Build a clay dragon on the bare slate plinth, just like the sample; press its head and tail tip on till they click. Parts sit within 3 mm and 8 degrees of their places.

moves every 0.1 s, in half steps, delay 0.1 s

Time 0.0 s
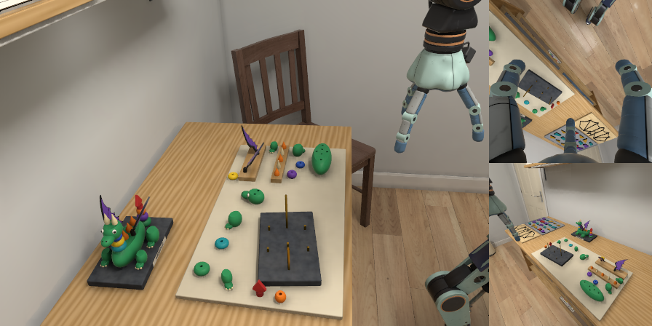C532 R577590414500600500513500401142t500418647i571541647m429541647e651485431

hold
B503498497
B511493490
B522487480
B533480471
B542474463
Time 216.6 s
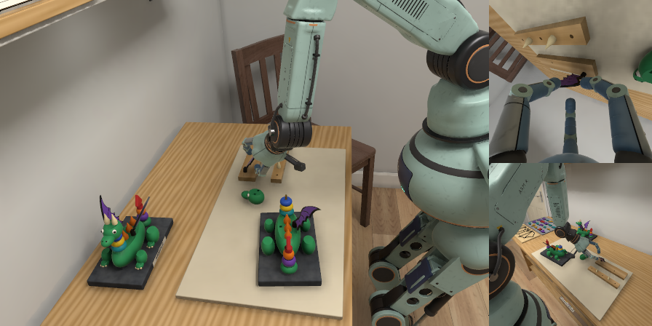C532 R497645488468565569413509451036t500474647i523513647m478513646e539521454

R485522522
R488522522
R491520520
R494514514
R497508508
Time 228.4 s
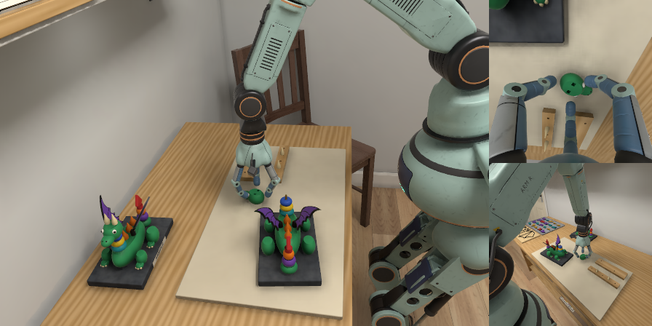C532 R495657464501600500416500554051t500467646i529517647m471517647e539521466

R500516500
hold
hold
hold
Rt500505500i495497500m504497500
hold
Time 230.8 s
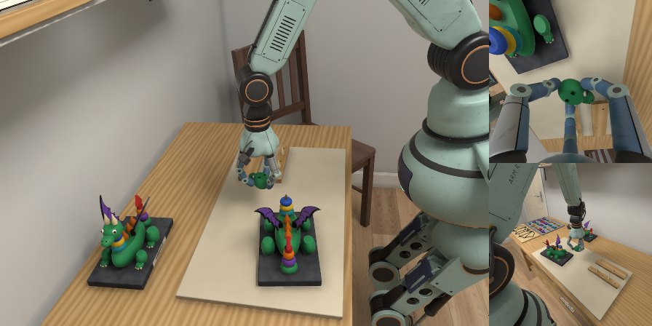C532 R503635449502600500458501591036t500474646i522513646m477512646e555504460

R544438416500572494500
R539462426500554494500
R532488441499536496500
R520510461499524499500
R510522479499516499500
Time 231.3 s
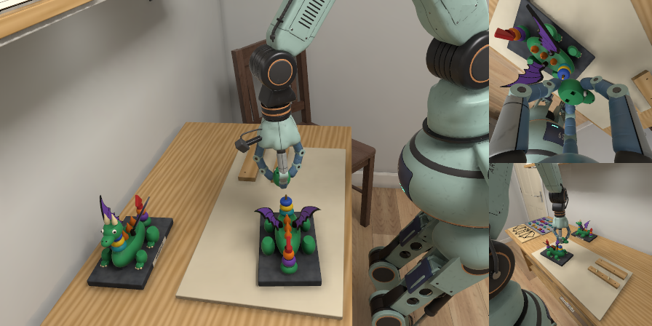C532 R513627431504600499502501600036t500475646i522513646m477513646e563499454

R502518493
hold
R500500500
hold
hold
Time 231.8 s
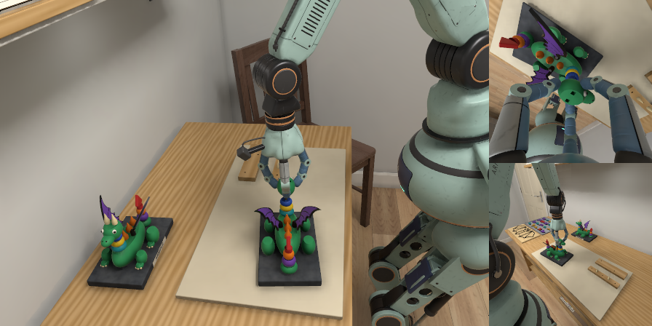C532 R513629431504600498505502600036t500475646i522513646m477513646e562500453

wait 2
R499504501
R499508501499502499500
R499510501
R499510501
R500508500
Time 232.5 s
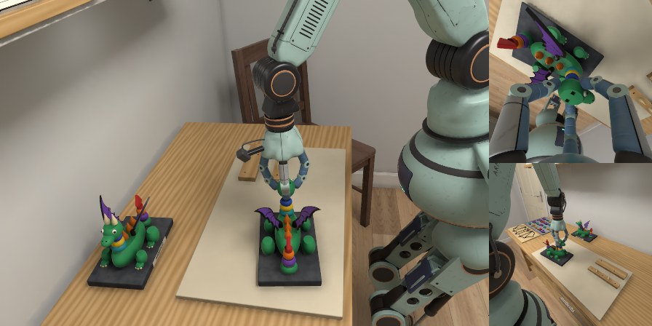C532 R513631431505600497506503600036t500475646i522513646m477513646e560501453

R500506500
R500506500
Ri468482481
hold
hold
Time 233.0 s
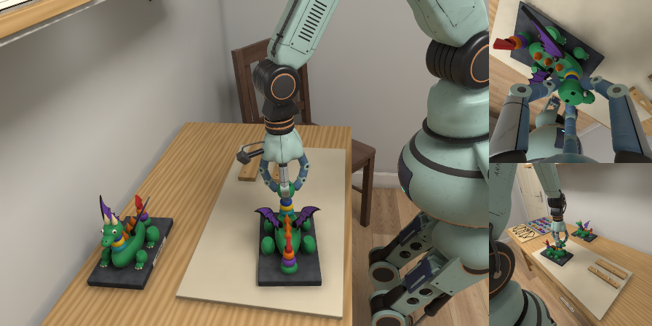C532 R513632431505600497506503600036t500475646i522513646m477513646e560502453

R500506500
R500512500
R500516500
R500516500
R501518501
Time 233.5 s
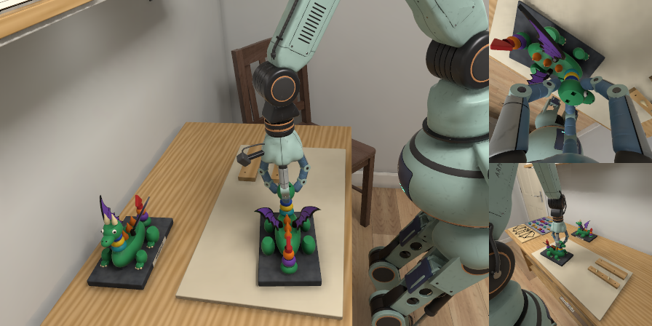C532 R513634431505600497506503600035t500475645i522513646m477513646e559502453

R501518501
R500514500
hold
hold
R500502500
R501494501
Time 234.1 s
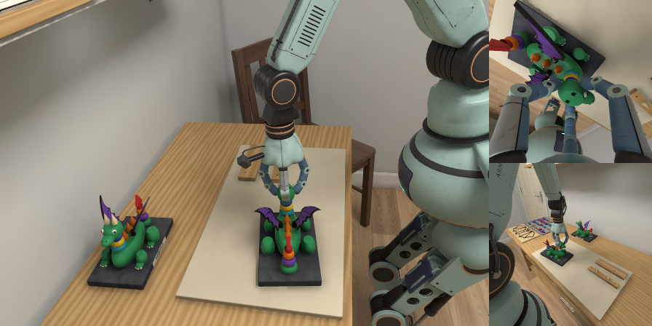C532 R513634431505600497506503600035t500475645i522513646m477513646e558503453

hold
R500496500
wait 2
Rt500513495i483490492m518491492
Rt500499500i499500500m501500500
Rt500498500i502501500m498501500
Rt500496500i503502500m497502500
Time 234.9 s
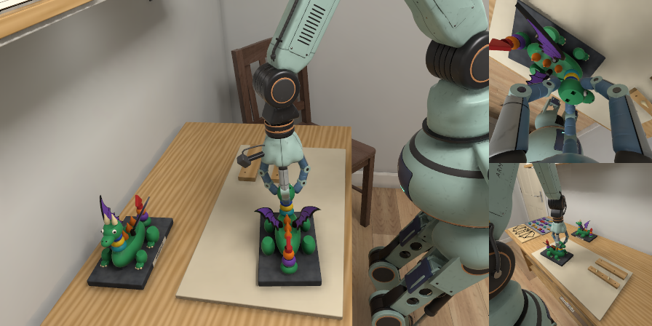C532 R513634431505600497506503600039t500473646i524514647m476513646e559503453

hold
hold
Rt500499500i502501500m499501500
Rt500498500m499501500
R500496500m499501500
R500488500i501500500m499501500
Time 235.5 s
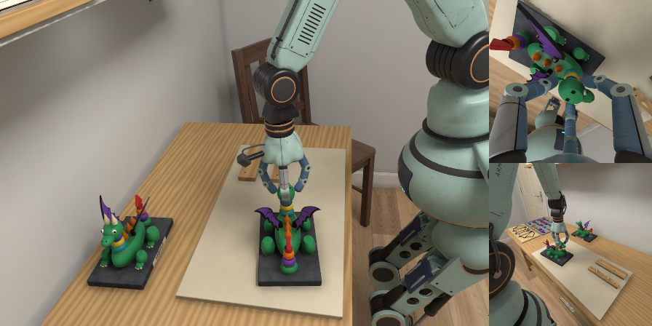C532 R513633431505600497506503600047t500468646i528516647m473516646e559502453

R500476500
R500466500t500499501
R500468500
hold
hold
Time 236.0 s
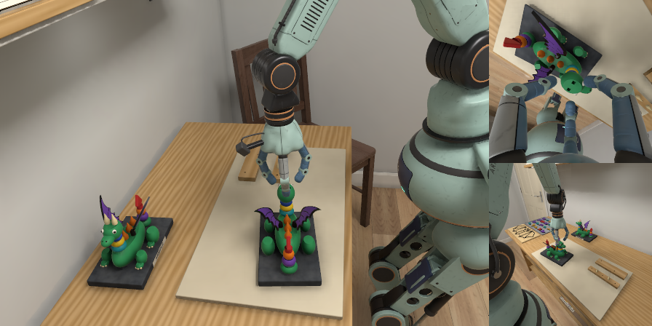C532 R513627431505600497506503600049t500467647i528516647m472516646e563499454

hold
R501484516500502500500t500513500i489494500m510494500
R502470537501506501500
R506476572503514500500t500512500i490494500m510494500
R505492603503520500500t500507497i491495496m508495497
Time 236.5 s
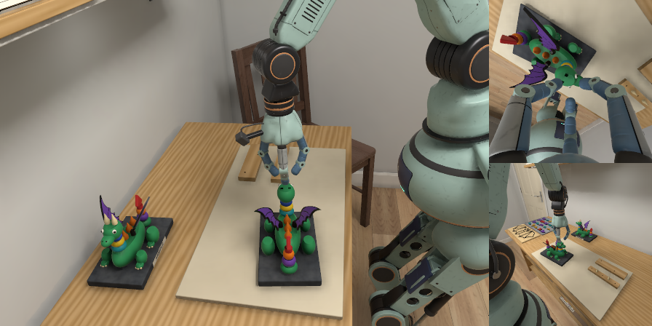C532 R513622439504600498512502599026t500480647i518511647m481511647e567496458

R505506623501524501500t500502500i497498500m503498500
R506516630501528501500t500507497i492495496m508496496
R506526630504532501500t500499501i502501501m499501501
R508532629504534501500i502501501
R508536626504534501500m497502502
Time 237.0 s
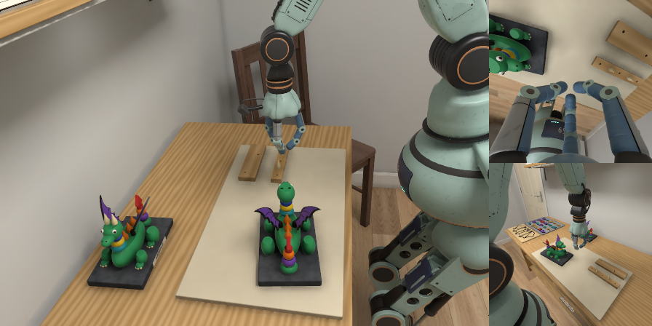C532 R515627474502600497538501593017t500483646i514508645m486508645e566497471

R508542626504534501500
R505548626504532501500
R505554620504530501500
R505560609503526503500
R506562592503520503500
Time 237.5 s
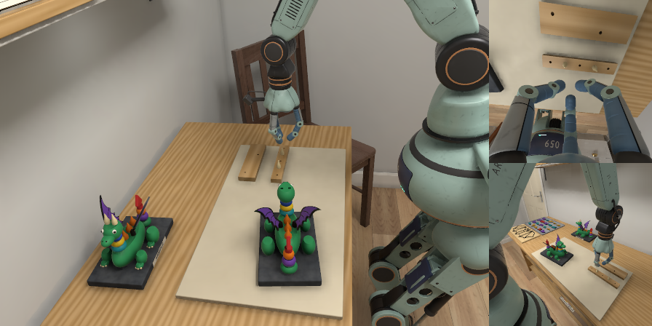C532 R516641506500600498563501578019t500482647i515509646m485509646e558505487

R503556561504514501500
R501544533503508500500
R500524511
hold
R500502500501500501500
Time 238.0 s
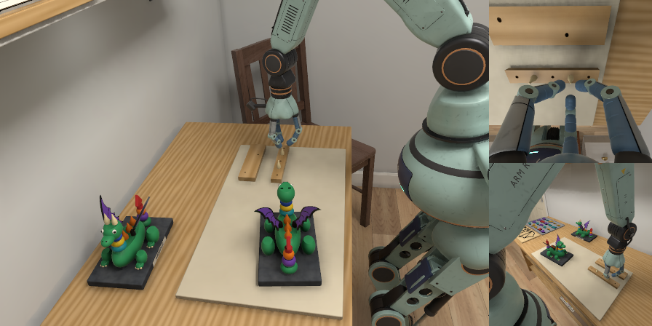C532 R517650515500600499568501573019t500482647i515509646m485509646e553512494

hold
hold
R500500500
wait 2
R496518501
R494534503
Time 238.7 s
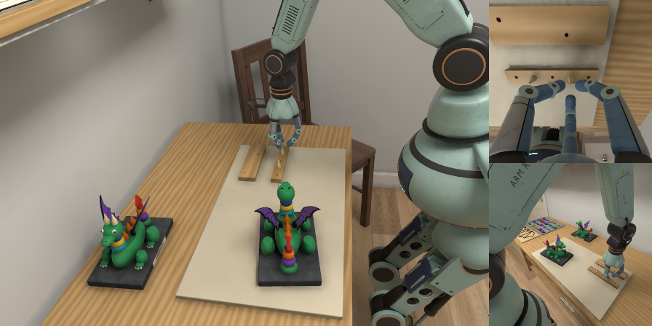C532 R516651515499600500568501573019t500482647i515509646m485509646e552513494

R496538501
R500532500
R501520499
hold
hold
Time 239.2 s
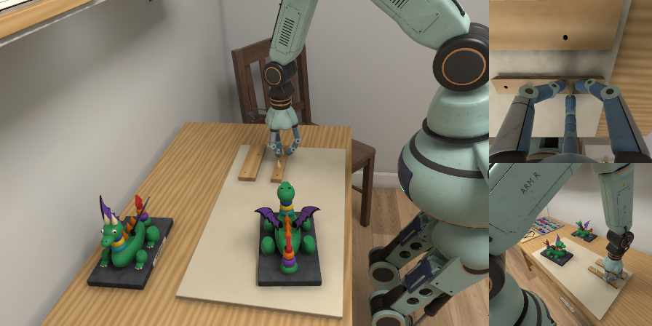C532 R516658515500600500568501573019t500482646i515509646m485509646e549518496

Rt500504500i497498500m503498500
hold
Rt500505500i496498500m504498500
Rt500505500i496498500m504498500
Rt500505500i496498500m499500500
Rt500501499i498499499m502498499
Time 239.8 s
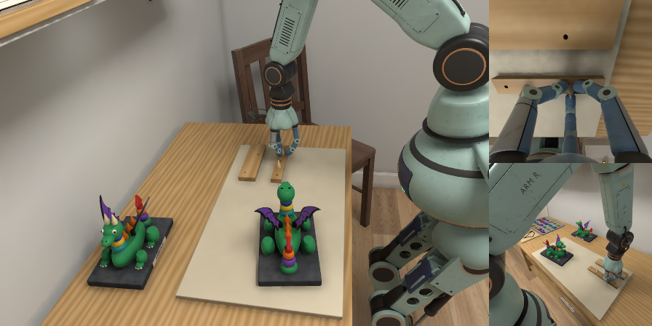C532 R516658515500600500568501573011t500488647i511507647m487508647e549517496

Rt500504497i495497496m507496496
Rt500507496i491494494m511494494
Rt500506497i492495495m508496496
Rt500504498i494496497m505497498
hold
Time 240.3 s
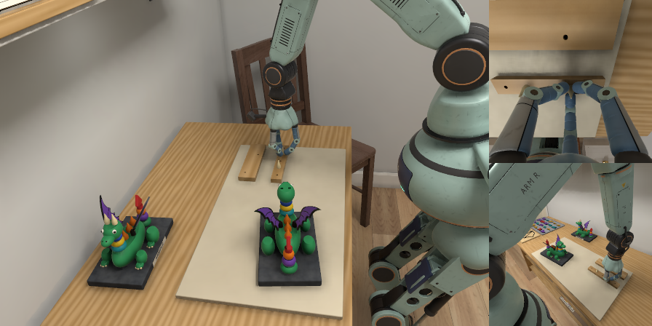C532 R516658515500600500568501573007t500489646i510506646m490506645e549518496

hold
R500492500i494495497
R500486500
R500482500
R501480499501498499500
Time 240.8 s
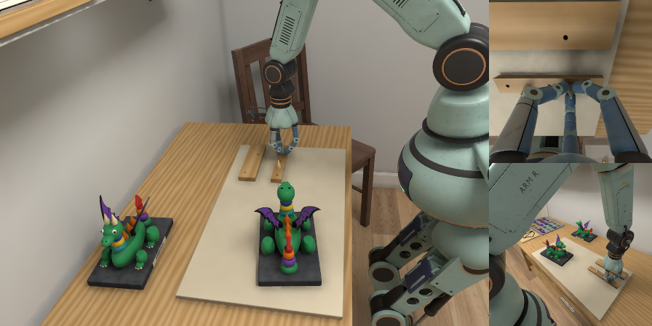C532 R516656515499600500568501573008t500488646i511506646m490506646e550516495

R500470483501492499500
R499458462500482500500
R500448431500464500500
R500444402500446500500
R499444387501432499500
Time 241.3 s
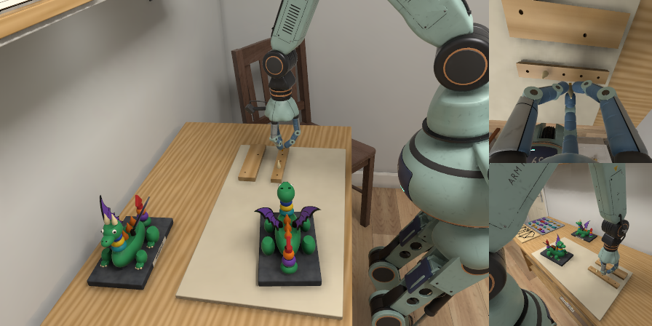C532 R516644501499600501546500589008t500488646i511506646m490506646e556506485

R499448381501424499500t500506497i493494495m507496496
R499452381501418499500t500507497i492494495
R498454380501414499500m508496495
R499456376501412499500
R498458374501412499500
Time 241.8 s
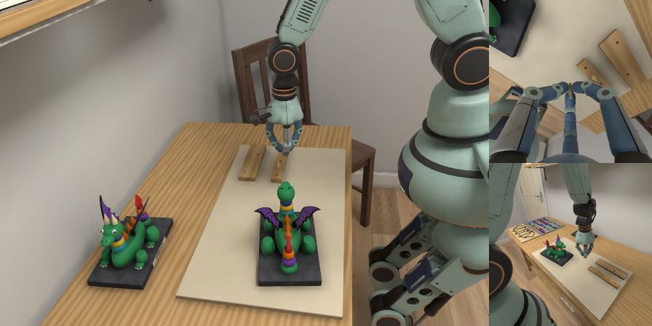C532 R516632472499600504479496598007t500488646i510506646m490505645e566497467

R498462374500418497500t500507496i491494495
R496466375500424497500
R496474384500438497500
R497484397500452497500
R500498425500468497500
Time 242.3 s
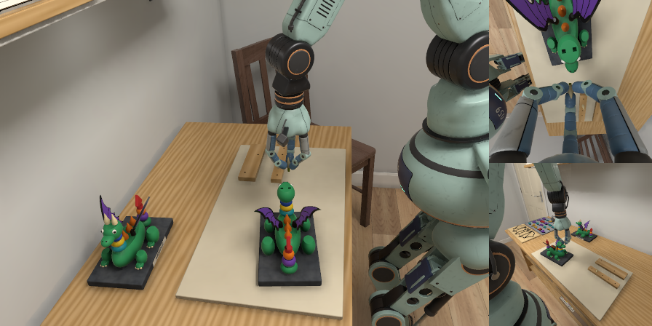C532 R516622437498600505420495559007t500489646i510506646m490505645e570495456

R499508453499482499500
R499508479499492499500t500506498i493494496m505496497
Rt500505498i495495497m504497498
hold
R500502500499500501500
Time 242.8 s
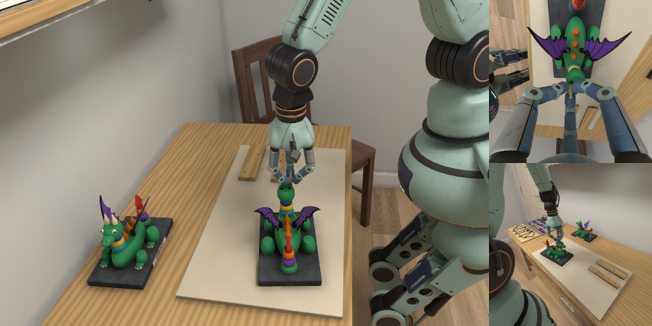C532 R515623430498600505415496552008t500488646i511505646m490505645e568496453

hold
R500500500
hold
hold
R497502500499504501500
R494502503497508503500
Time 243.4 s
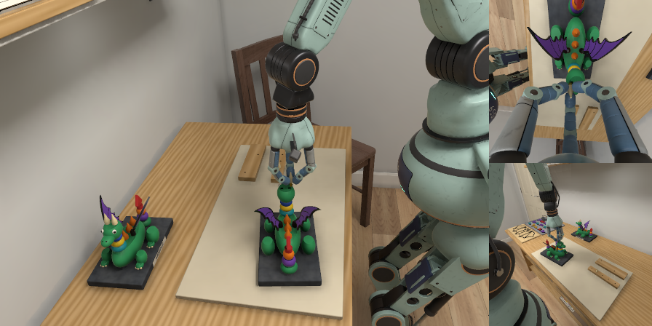C532 R515624430497600504416495554008t500488646i511505646m490505645e568496453

R497502503499506501500
R499500501
hold
hold
R501506501501500501500
R501510501
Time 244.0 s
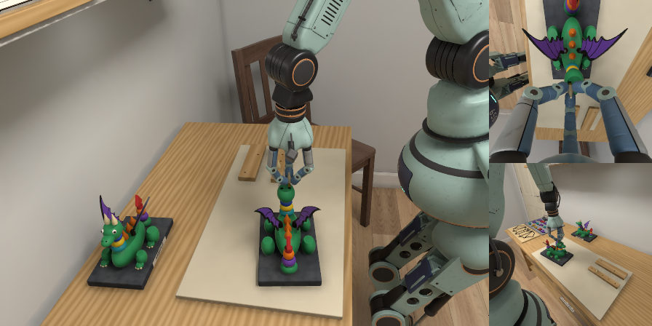C532 R515624431497600504417495555008t500488646i511505646m490505645e568496453

R500510500
R500510500
hold
R500502500t501506497i494495496m503497498
hold
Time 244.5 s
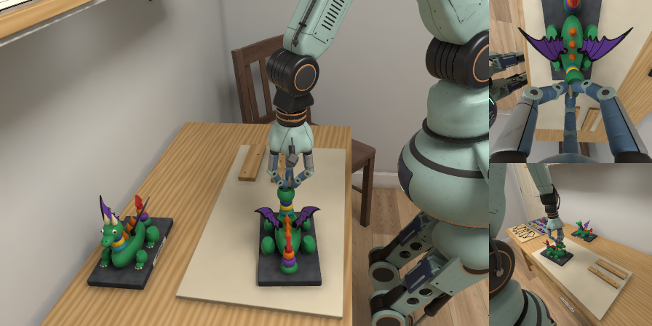C532 R515626431496600504417494555008t500488646i511505646m490505645e567497453

hold
R500508500
R500514500
hold
R500502500
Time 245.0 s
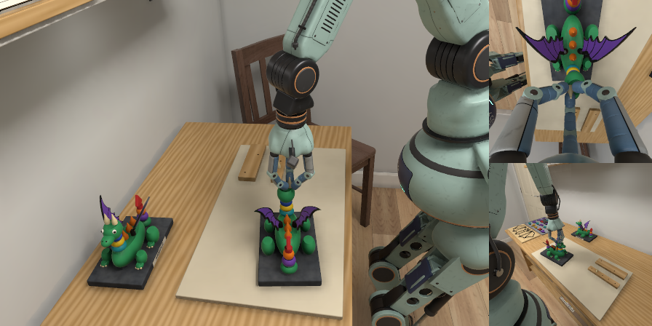C532 R515628431496600504417495555008t500488646i511505646m489505645e566498452

hold
hold
Rt500503499i497498499m502499499
Rt500499500i499500500m501500500
Rt500498500i502501500m498501500
